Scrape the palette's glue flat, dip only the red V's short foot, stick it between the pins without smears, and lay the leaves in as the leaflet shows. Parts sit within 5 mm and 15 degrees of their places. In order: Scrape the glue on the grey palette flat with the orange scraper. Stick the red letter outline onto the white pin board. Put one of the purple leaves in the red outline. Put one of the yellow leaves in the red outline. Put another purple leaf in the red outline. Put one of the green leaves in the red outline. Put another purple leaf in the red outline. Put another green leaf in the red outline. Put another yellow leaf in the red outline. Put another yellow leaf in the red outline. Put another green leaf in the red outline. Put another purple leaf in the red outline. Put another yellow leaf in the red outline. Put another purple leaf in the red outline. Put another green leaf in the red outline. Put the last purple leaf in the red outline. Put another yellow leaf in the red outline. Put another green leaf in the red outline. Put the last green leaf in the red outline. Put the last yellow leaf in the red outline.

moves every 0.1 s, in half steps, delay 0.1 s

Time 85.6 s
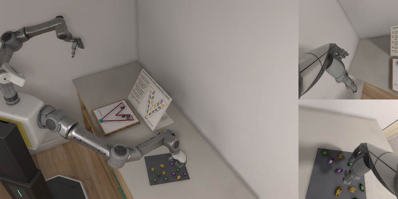C543 R553878496473595515588531464019t516526622i517575624m507547580r489543571e465803460 L378768654500600500472500404104t509510633i525388635m506387635r489387631e284730621

R549510441486540490500
R533510461488528492500
R514506480492516494500
hold
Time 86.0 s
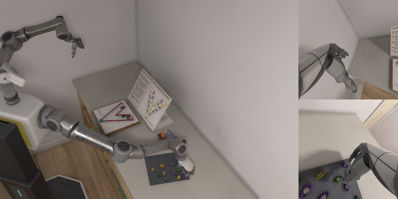C543 R564881485483597514577522440019t516526622i517575624m507547580r489543571e467806470 L378768654500600500472500404104t509510633i525388635m506387635r489387631e284730621

hold
hold
hold
hold
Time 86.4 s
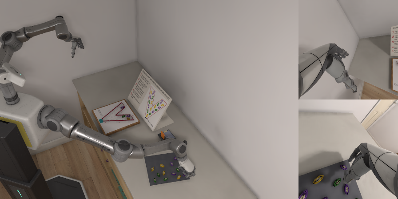C543 R564881485484598513577521439019t516526622i517575624m507547580r489543571e467806470 L378767654500600500472500404104t509510633i525388635m506387635r489387631e284730621

R496500502
hold
hold
hold
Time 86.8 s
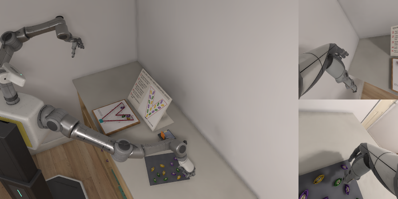C543 R564882485484598513577521439019t516526622i517575624m507547580r489543571e467806470 L378768654500600500472500404104t509510633i525388635m506387635r489387631e284730621

R498512500500498500500t501504500i501496500
R498528500500496500500t501505500i501494500
R498530500t501505500
R496522500t501505500i500494500
